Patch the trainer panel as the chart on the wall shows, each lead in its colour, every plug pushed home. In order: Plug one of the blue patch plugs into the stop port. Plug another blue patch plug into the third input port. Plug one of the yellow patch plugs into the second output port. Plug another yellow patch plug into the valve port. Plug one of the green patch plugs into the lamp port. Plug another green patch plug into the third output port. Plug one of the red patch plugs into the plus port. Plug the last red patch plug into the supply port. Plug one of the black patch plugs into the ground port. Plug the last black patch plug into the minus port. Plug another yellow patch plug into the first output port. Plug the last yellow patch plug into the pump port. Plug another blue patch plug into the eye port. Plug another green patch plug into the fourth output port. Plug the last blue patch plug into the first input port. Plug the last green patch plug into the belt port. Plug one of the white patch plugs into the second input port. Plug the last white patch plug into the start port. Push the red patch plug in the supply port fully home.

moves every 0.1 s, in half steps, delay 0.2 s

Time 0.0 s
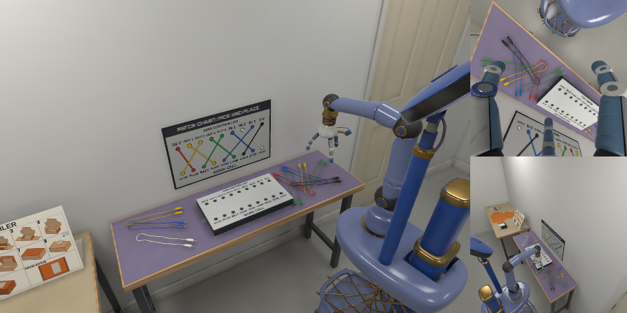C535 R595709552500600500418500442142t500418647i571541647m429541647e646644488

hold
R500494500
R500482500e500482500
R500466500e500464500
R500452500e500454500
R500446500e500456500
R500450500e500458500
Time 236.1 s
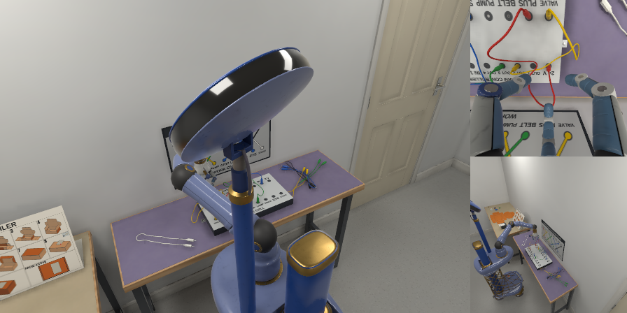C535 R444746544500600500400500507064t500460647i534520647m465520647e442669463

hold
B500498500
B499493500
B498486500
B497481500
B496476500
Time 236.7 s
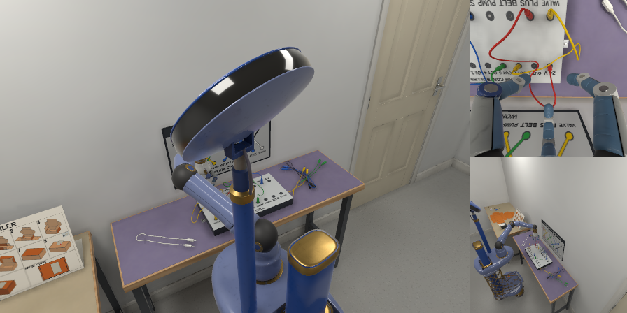C535 R445746544500600500400500507066t500459647i536521647m464520647e443669464

B495470500
B494465500
B493461499
B492456499
B492452500
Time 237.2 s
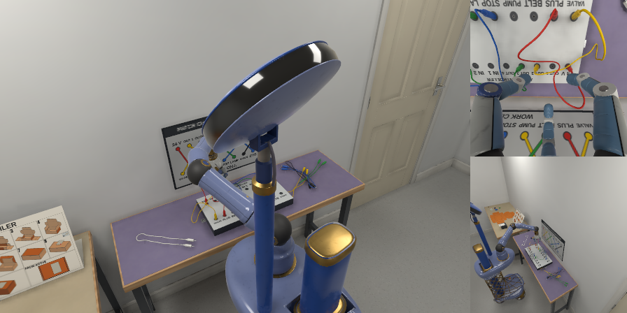C535 R460746551500600500400500507066t500459647i536521647m464520647e456670470

B492449500
B491446499
B491444499
B490442500
B490440500
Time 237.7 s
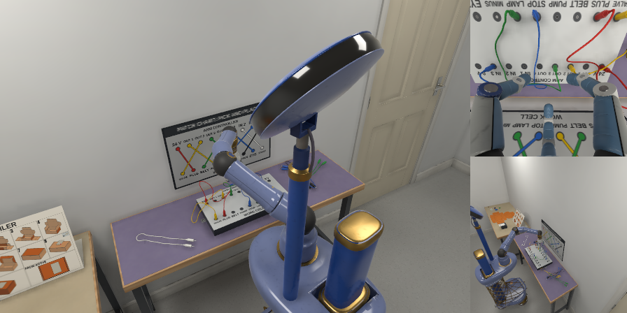C535 R484746562500600500400500508066t500459647i536521647m464520647e479669481

B490439500
B490439499
B490439499
B490440500
B490441500
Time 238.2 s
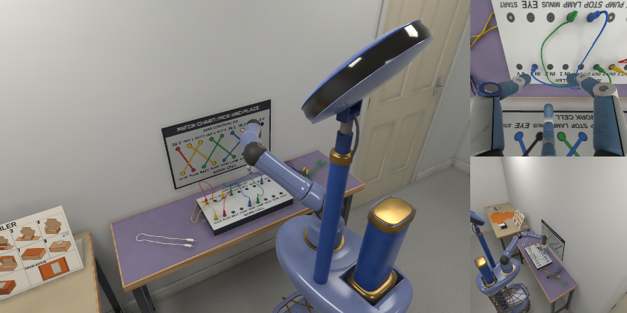C535 R514746576500600500400500508066t500459647i536521647m464520647e508669494

B490443499
B491445499
B492449500
B492452500
B493456499
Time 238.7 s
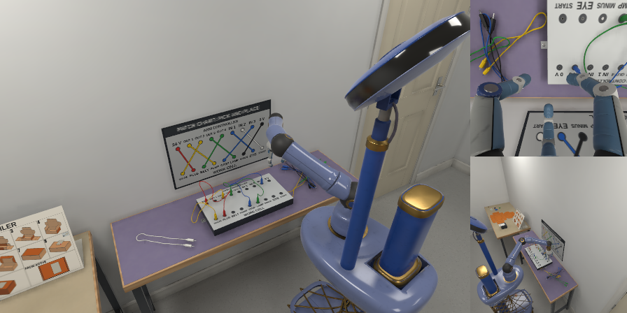C535 R542746589500600500400500508066t500459647i536521647m464520647e536669508

B493460499
B494465500
B495469500
B496474500
B497480500
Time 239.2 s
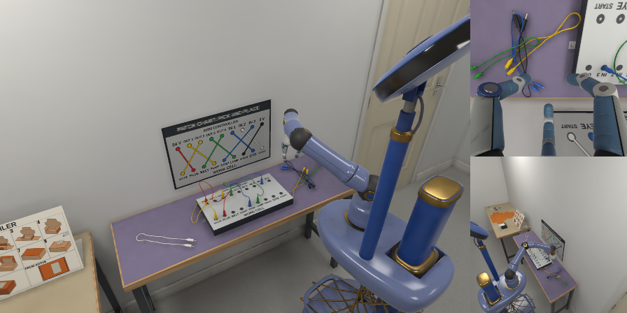C535 R561746598500600500400500508066t500459647i536521647m464520647e557669517

B498486500
B498492500
hold
hold
hold
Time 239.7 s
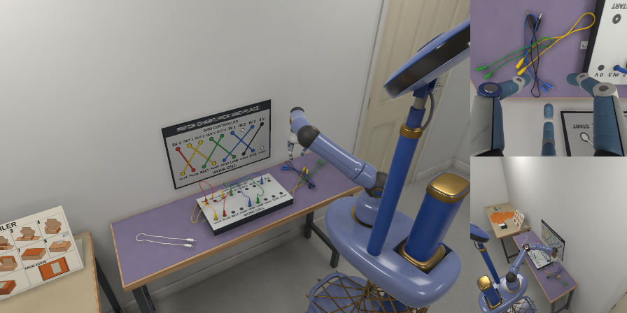C535 R569746602500600500400500508066t500459647i536521647m464520647e566669521

hold
hold
hold
R512508476499494507500
R526516449498486514500
R539512422496480520500e517444462
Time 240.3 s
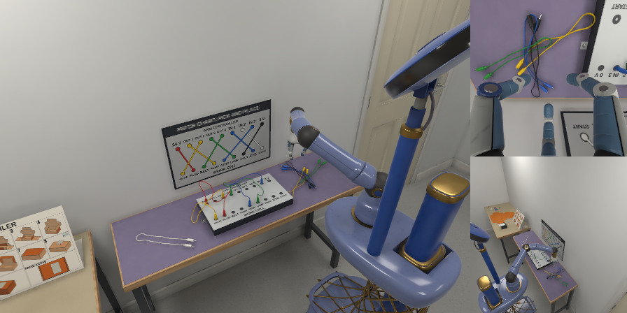C535 R569746601500600500400500508066t500459647i536521647m464520647e566669521

R547510407495476525500e528434462
R551518401495474530500e540432473
R549532406497474530500e545444491
R537562430498478523500e532478520
R523584457497482517500e513514545
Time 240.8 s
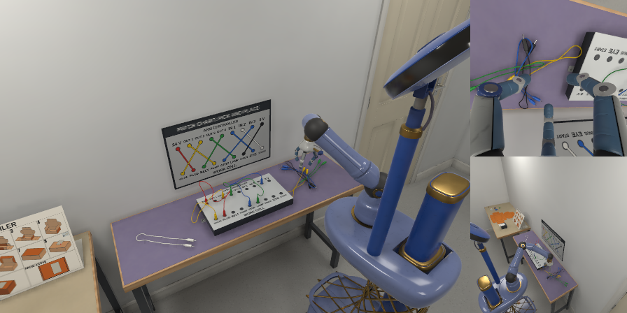C535 R578750582480598496403480491066t500459647i536521647m464520647e572655513

R512584479498490510500e498534550
R506568490500496504500e492536538
R503548496
R502532499
R500516500500500500500
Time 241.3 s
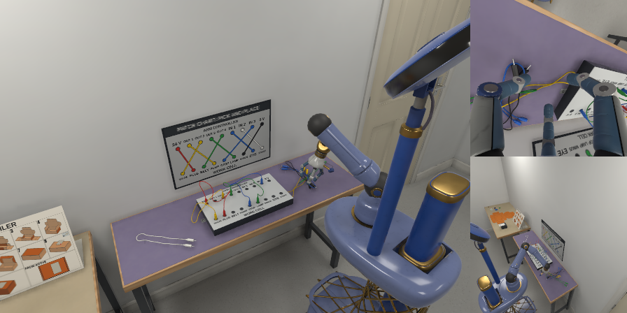C535 R584768571467594492409466478066t500459647i536521647m464520647e575656521

hold
hold
hold
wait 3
R501498502
hold
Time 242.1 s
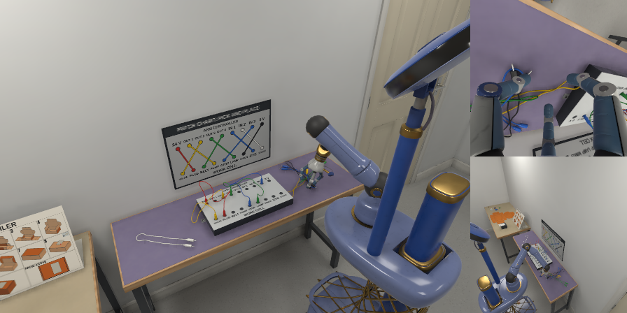C535 R584773570467594492409466478066t500459647i536521647m464520647e575659523

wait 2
R501514502
R503526501
R503532501
R501532502
R501528506
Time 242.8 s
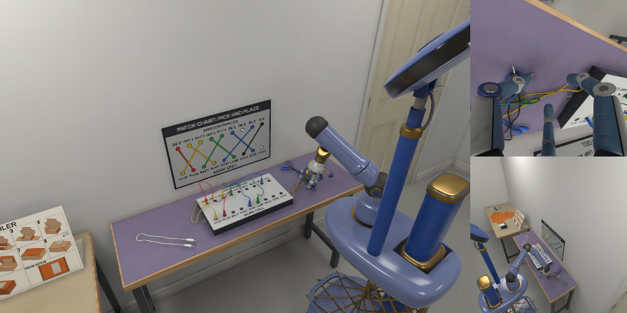C535 R584776571467594492409466478066t500459647i536521647m464520647e574661525

R500526509e494524514
R498514514e494520510
R496504518
R495500521
R495500521t500499500
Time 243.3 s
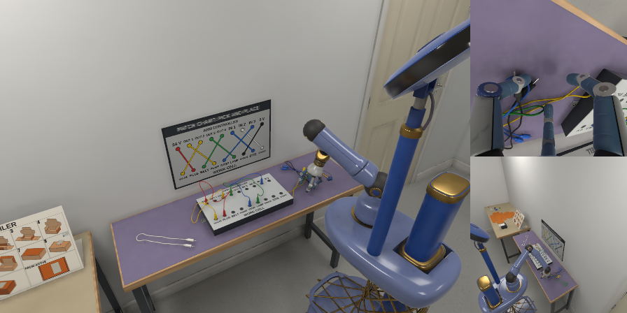C535 R584782573467594492409466478066t500459647i536521647m464520647e573667529

R495500521
R494500519
R487500511
R480500501
R477500494
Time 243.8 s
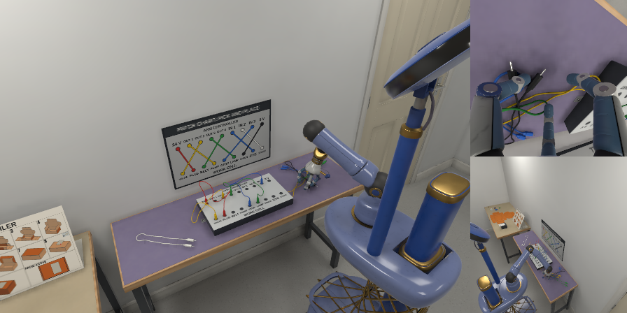C535 R582782578467594492409466478066t500459647i536521647m464521647e574668531

R477500494
R477500494
R478496496
R492480497e496492487
R507462501
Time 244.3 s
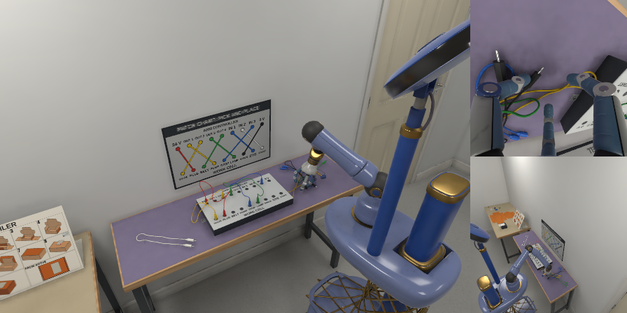C535 R576782577467594492409466478067t500458647i536521647m464520647e572668528

R516440501
R516430501
R511452499
R504482500
hold
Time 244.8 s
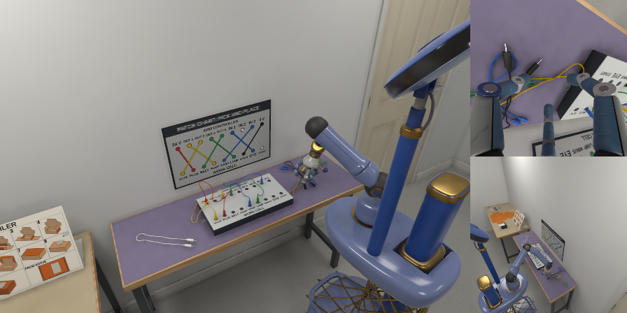C535 R578770577467594493409466478067t500458647i536521647m464520647e574661524

hold
hold
hold
hold
hold
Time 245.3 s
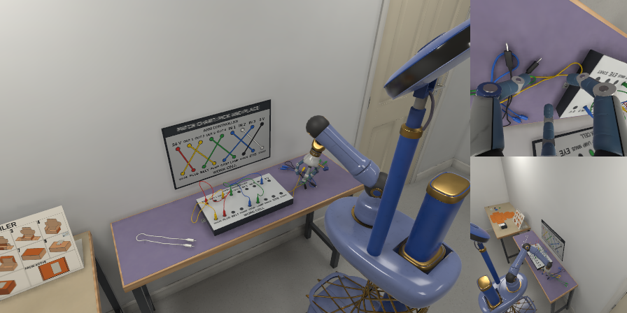C535 R578769577467594492409466478067t500458647i536521647m464520647e575659523

hold
hold
R502500508486518494500t500505500i495497500m505497500e491520509
R504504516472538489500t500511500i491494500m510495500e487536522
R504506521464546487500t500512500i489494500m511494500e491544531
